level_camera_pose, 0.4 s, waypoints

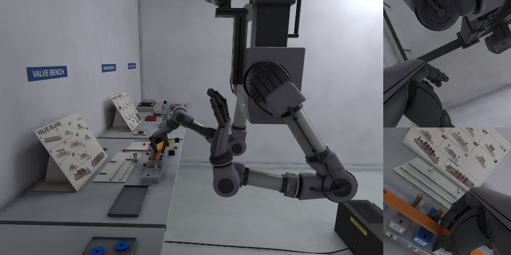R -161 453 1333, -1 100 0, -100 -1 4, 11, tips 14 34 124, 22 59 125, 5 60 125, -12 43 56, -28 39 51. L 22 131 752, -76 -62 20, -60 78 15, 96, tips 15 12 123, 26 -105 124, 5 -106 125, -16 -106 122, -40 -102 103. Base. Camera 545, 0 24 97, 100 -1 0
R460613583499600500400499504011t500500500i500500500m500500500r500500500l500500500 L505533438424438520440578515096t500500500i500500500m500500500r500500500l500500500 B500500500

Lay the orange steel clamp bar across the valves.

R460614583500600499400500504000t503520493i499489496m500492496
